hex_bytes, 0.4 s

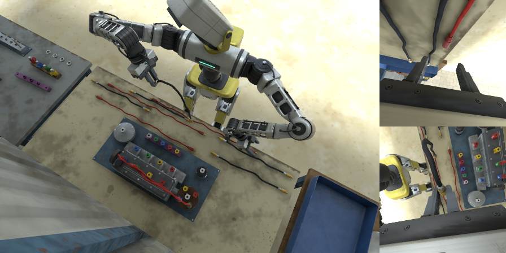R -139 768 515, 32 93 -19, -51 0 -86, 14. L 342 1109 342, 63 72 -29, 42 0 91, 60. Base. Camera 1176, 0 92 38, 100 -1 0

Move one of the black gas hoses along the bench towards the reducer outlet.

B797D8B2980A6E87D9FFF800800800800800800743800800800
